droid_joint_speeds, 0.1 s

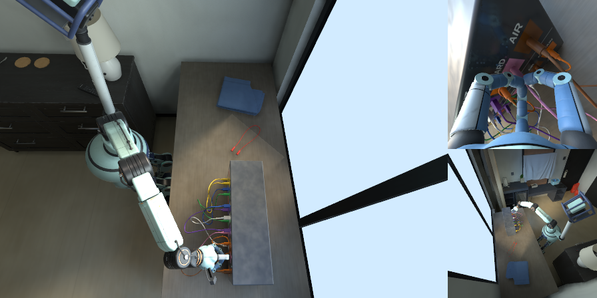R joints 70 56 56 -121 -54 -89, 372 -660 165, 67 -14 -73, -72 13 -68, 0, tips 0 -4 129, 9 5 134, -9 4 134. Torso joints 217. Base. Camera 323 -648 1208, 13 43 -89, 98 -20 5

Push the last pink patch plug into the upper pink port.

[0.02, -0.01, 0.02, 0.01, -0.01, -0.02, 0.88, 0.000, 0.000, 0.000, 0.000, 0.000, 0.000, 0.000, 0.000, 0.000, 0.000, 0.000, 0.000, 0.00]
